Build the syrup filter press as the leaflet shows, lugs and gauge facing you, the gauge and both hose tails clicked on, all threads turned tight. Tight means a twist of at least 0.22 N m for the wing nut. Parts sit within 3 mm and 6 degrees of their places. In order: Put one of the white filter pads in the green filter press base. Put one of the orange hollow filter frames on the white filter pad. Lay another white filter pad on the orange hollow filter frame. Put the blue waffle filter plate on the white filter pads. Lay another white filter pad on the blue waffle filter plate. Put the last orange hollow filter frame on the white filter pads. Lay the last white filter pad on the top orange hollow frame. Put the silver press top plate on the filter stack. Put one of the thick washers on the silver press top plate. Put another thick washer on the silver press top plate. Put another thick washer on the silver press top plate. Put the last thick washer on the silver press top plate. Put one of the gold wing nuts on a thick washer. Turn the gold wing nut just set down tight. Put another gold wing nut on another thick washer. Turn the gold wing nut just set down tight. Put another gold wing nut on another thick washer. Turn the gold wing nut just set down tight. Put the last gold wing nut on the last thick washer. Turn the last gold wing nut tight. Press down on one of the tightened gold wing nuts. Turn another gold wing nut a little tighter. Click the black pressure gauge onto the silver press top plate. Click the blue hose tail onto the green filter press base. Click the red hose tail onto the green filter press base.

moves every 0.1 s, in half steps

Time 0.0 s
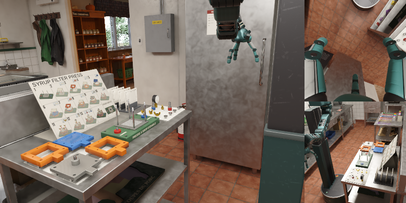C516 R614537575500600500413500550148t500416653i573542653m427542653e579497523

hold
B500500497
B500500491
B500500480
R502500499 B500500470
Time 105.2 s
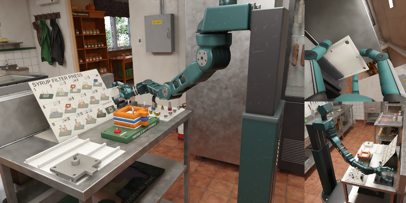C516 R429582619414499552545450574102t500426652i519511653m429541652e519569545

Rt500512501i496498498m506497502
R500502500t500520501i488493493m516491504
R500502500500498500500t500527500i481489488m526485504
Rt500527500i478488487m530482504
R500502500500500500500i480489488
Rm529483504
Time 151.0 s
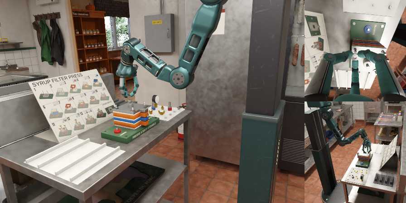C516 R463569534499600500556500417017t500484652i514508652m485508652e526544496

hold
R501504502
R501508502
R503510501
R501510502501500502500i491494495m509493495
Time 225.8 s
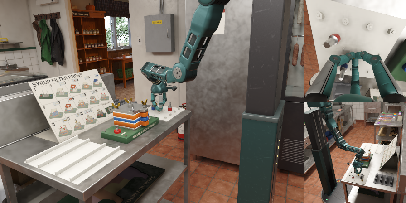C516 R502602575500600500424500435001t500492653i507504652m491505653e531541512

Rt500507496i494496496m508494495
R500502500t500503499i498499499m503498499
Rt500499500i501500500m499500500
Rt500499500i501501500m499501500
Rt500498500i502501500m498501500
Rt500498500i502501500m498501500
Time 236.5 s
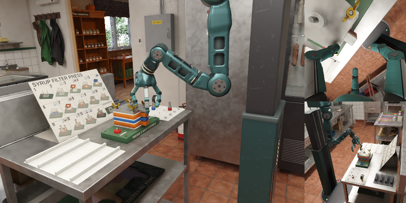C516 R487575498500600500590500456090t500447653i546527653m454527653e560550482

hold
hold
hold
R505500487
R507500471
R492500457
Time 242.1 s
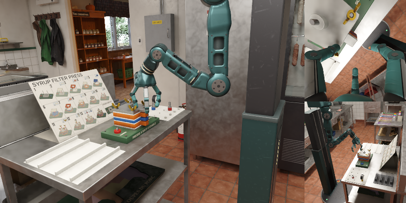C516 R487575499500600500590500456090t500448652i546527653m454527653e560550482

R500500500
R500500493500504500500
R504500478500512500500
R502500464500522500500
R495500457500532500500
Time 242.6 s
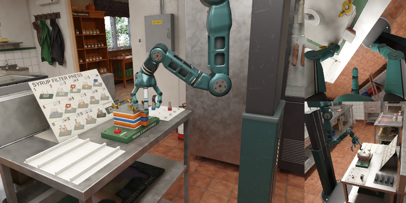C516 R488575495500600500586500448090t500446652i546527653m454527653e560550483

R480500458500542500500
R466500458500548500500
R454500461498548501500t500503500
R446500467498546501500
R443498474498540501500
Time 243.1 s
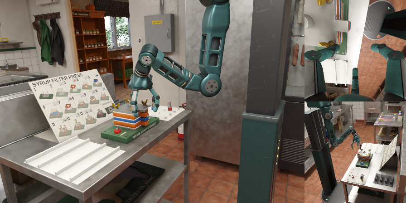C516 R482575487501600501555500416089t500448652i546527653m454527653e547549482

R441498482498530501500
R446500486499516503500
hold
R462500490t500495501
Rt500494501
Rt500493501
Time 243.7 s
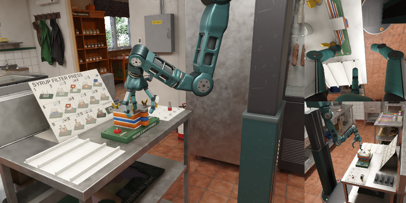C516 R479575486501600501535501406087t500451653i546527653m454527653e540548480

R463500492t500492500
Rt500492500
Rt500491500
Rt500490500
R458500492t500489500
R454500493
R452500494t500488500
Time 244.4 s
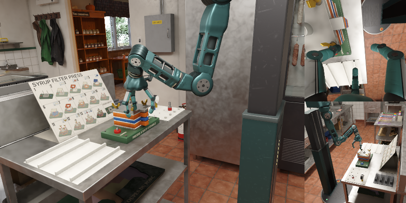C516 R478575486502600501535501406088t500451653i546527653m454527653e539548480

Rt500487500
Rt500486500
Rt500485499
Rt500484499
Rt500483499
Rt500483499
Rt500483499
Rt500482500
R459498494t500482500
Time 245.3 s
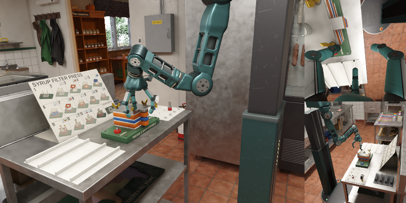C516 R478575486502600501534500406089t500449652i546527653m454527653e538548480

R469498494t500481500
R485494493t500482499
R504486492498486504500t500483499
R510472498499488503500
R504452509503490505500
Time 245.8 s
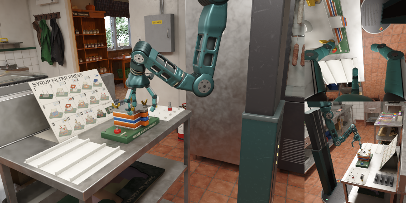C516 R480571485500600500539500408100t500433652i546527653m454527653e542549480

R477448526506494505500t500499500
R439456545508498504500t500512501
R403476557506500501500t500514501
R379494564t500512501
R369508567499502498500t500506500
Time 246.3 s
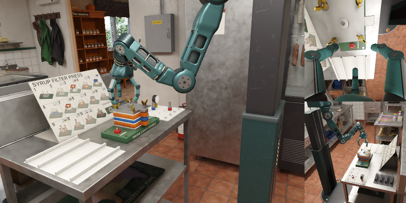C516 R459564498498600504539505408091t500445653i546527653m454527653e525544481

R371516567498502497500
R384524564496502498500
R401530554496500501500
R430532536496500501500
R460534520497500502500
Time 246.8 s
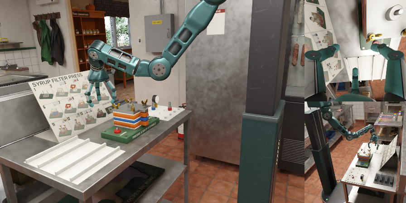C516 R433571512501600500539500408090t500447653i546527653m454527653e503532488

R483532507
R496524501
R500512500
hold
R500502500
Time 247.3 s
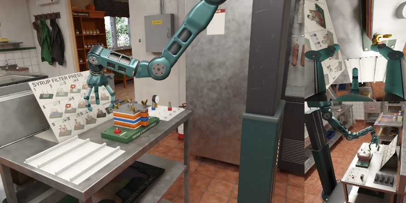C516 R432575512500600500539500408090t500447653i546527653m454527653e503532489

hold
hold
R502500510500502500500
R505498521500504500500
R506498523500506500500
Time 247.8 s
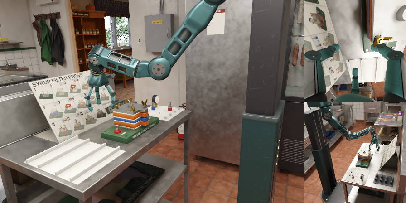C516 R433575514500600499537500407090t500447653i546527653m454527653e503532489

R506500520500508500500
R510500525502508499500
R512500528502508499500
R516500533502508499500
R518500536502508499500
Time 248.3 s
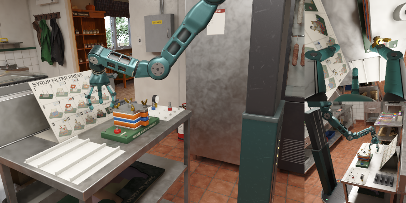C516 R434575516499600499527500404088t500447653i543525653m454527653e503532491

R521500537502506499500
R521500537501502497500i504503500
Ri506503500
R517500532i507504499
Ri508505499
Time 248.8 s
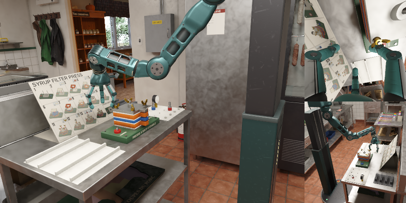C516 R434575517499600499521499402087t500447653i542524653m454527653e503532491

Ri509505499
Ri510506499
hold
R518500529i511506500
hold
R519500528i512507500
R513498523i512507499
R506496515
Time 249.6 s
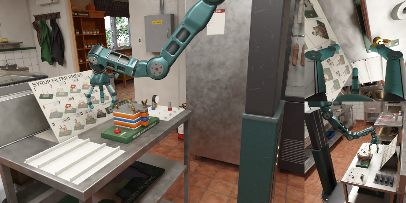C516 R434575518499600499520500402088t500447653i544525653m454527653e502532491

R494488502i512507499
R489476491
R499460488
R520450493499496496500
R556454507498500497500i496498500
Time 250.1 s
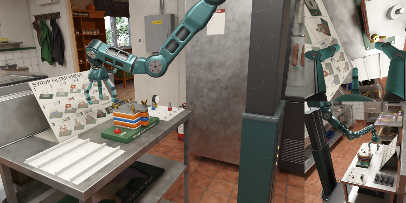C516 R434568517500600499523499403097t500447653i555532652m454527653e500530491

R589466526496502498500i492495501
R615482542496502498500i492495501
R625496550496502498500
R630506551499504498500i497498500
R629510549502504499500
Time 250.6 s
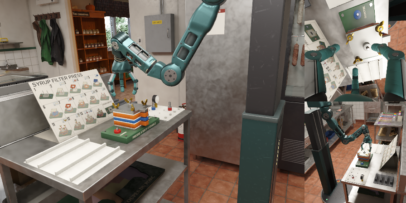C516 R462564526501600497521497402091t500447653i547527653m454527653e519541494

R626516541503504501500
R621524538503506501500
R604528530503506501500
R581532522504504499500
R547534511
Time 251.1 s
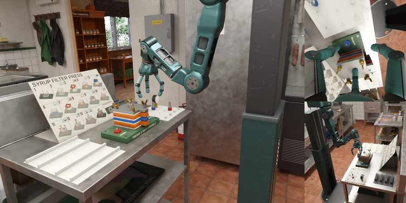C516 R491570535499600499517500401090t500447653i546527652m454527653e542549490

R521532505
R506524501
R500516500
hold
R500502500
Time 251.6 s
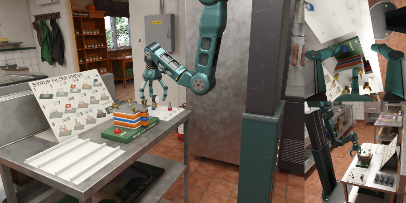C516 R494575536500600500517500401090t500447653i546527652m454527653e546549488

hold
hold
R509500492500504500500
R520500484500506500500
R522500480500510500500
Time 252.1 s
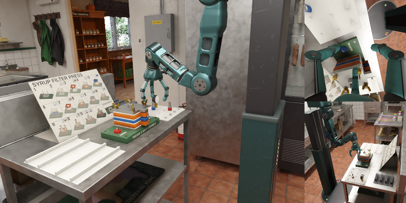C516 R496575534500600500514500401091t500447653i546527652m453527653e548549487

R520500479499514498500
R518500473499516498500m501499499
R519500467499516498500
R517500461499516498500
R516500460496514498500
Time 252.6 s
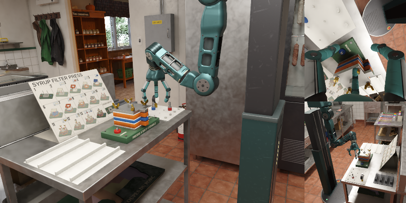C516 R498575531499600502496502400090t500447653i546527652m455526652e550550485

R513500459496508498500
R510500459496502498500
R510500462496496498500
Rm496502500
Rm495503500
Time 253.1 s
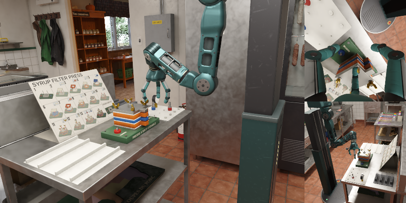C516 R498575529499600502484501401088t500447653i546527652m457525652e549550485

Rm494503500
Rm494504500
Rm493504500
hold
R509500467m492505499
R508500470t500503500i498499500m500500499
R508498477t500505500i493496500m504498500
R509496489t500505500i496497500
R509488506t500505500i496497500m504498500
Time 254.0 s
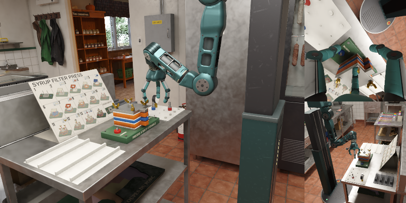C516 R499575529500600501485501401082t500451653i542524652m457525653e549550486

R508478522497492499500t500505500i496498500
R505468528499502506500t500504500i496498500
R501468533499518513500t500505499i494496499m506497499
R499484537496538522500t500518496i478488494m522487494
R500502539494556531500t500505499i494497499m506497499
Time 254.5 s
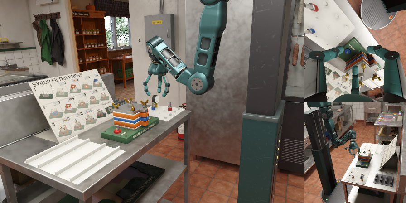C516 R499569536491600499473497404061t500461651i533519651m467519651e545549490

R502514538493566536500t500496501i504503501m496502501
R503520537495572538500
R504520541493574536500
R501520543493574536500
R499520544492576537500
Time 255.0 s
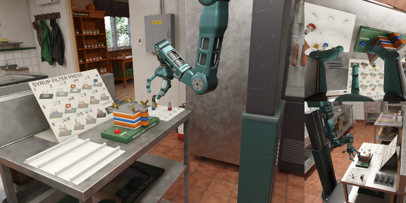C516 R499573547460591509425474439069t500457652i537521652m463521652e548549490

R498520543492576537500
R498520543491576536500
R497520541490576534500
R497516541490576534500
R496516539488578532500
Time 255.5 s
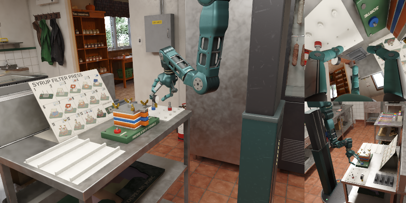C516 R498578559448578535417444500069t500457652i537521652m463521652e549549490

R495514542487578531500
R494514541486578529500
R495510542485578527500
R497508541482578527500
R497506541479578526500
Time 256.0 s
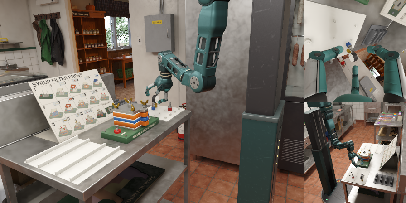C516 R497581570462572558456431557069t500457652i537521652m463521652e546549495

R495504542477578523500
R494502543476578522500
R495500542473576521500
R497498541472576522500
R497496541470576521500
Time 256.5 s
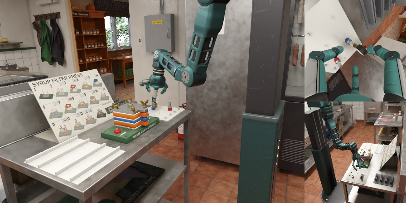C516 R496582582489581558521445581069t500457652i537521652m463521652e539545508

R497498541468576520500
R497498541468576520500
R499498540468574520500
R500498539468574520500
R503500539466574518500
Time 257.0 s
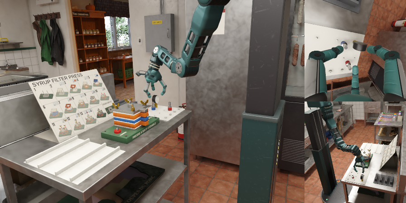C516 R496582592506594532578475557069t500457652i537521652m463521652e535536524

R503502539466576518500
R502502535469572519500
R503504532473566517500
R503502525479550512500
R501500516487532509500
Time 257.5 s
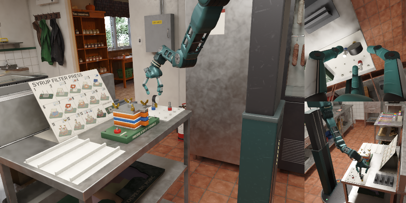C516 R497583600502600503600498505069t500457652i537521652m463521652e535528537

R499500506495516506500
R498500501
hold
R500500500
R500502500
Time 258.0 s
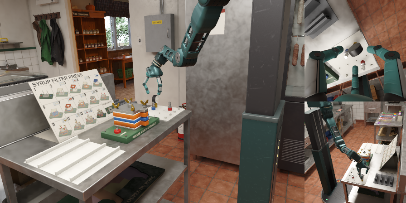C516 R496583601500600500600500497069t500457652i537521652m463521652e536527538

R500508500
R500518500499498498500
R501534497501496497500
R500548500502496499500
R500562500
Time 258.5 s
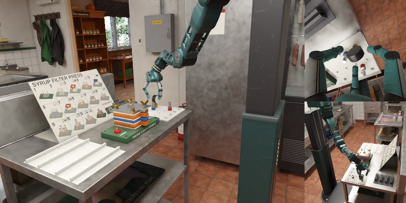C516 R497592600501600500600499500069t500457652i537521652m463521652e535527538

R500562500
R500556500
R500544500
R500526500
R500514500
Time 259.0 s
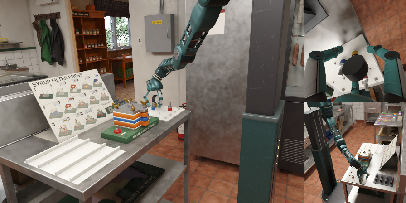C516 R497603600501600500600499500069t500457652i537521652m463521652e534523541

R500506500
R500502500
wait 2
Rt500505500i496498500m504498500
hold
Rt500505500i496498500m504498500
